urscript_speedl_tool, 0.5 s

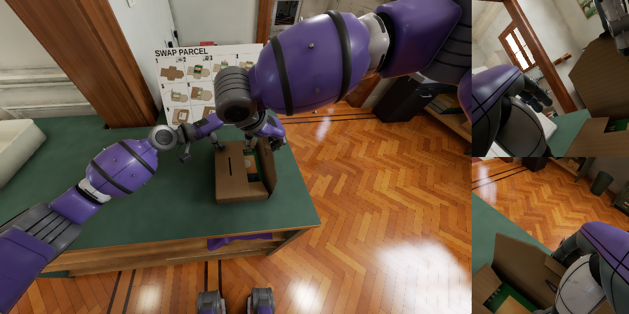R 69 341 315, -12 98 14, 95 7 31, 51, tips 15 13 124, 21 79 126, 4 80 125, -12 80 122. L -21 391 401, 56 77 30, -59 63 -51, 77, tips 16 -3 122, 21 -95 126, 4 -95 126, -13 -96 121. Base. Camera 474, 0 79 61, 100 0 0

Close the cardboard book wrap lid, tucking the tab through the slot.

speedl(in_tool([-0.018, -0.109, 0.118, -0.32, -0.02, -0.21]), a=5) # right
rq_move(118) # right
set_thumb([0.000, 0.000, 0.000]) # right
set_index([0.000, 0.000, 0.000]) # right
set_middle([0.000, 0.000, 0.000]) # right
set_ring([0.000, 0.000, 0.000]) # right
speedl(in_tool([-0.002, 0.000, -0.002, 0.07, 0.06, -0.02]), a=5) # left
rq_move(14) # left
set_thumb([0.000, 0.000, 0.000]) # left
set_index([0.000, 0.000, 0.000]) # left
set_middle([0.000, 0.000, 0.000]) # left
set_ring([0.000, 0.000, 0.000]) # left
set_base([0.000, 0.000, 0.000])
